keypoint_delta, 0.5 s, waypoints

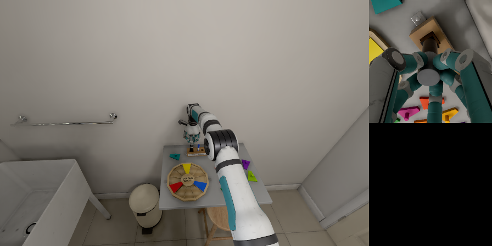R 53 735 750, -1 100 0, 100 1 9, 20, tips 0 -19 148, 17 -4 146, 12 11 146, -3 17 146, -20 2 147. Base. Camera 1651, 0 61 79, 100 0 0

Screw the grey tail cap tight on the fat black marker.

R499499499496501501505501501t500498500i502500500m500502500r499502500l499499500 B500500500
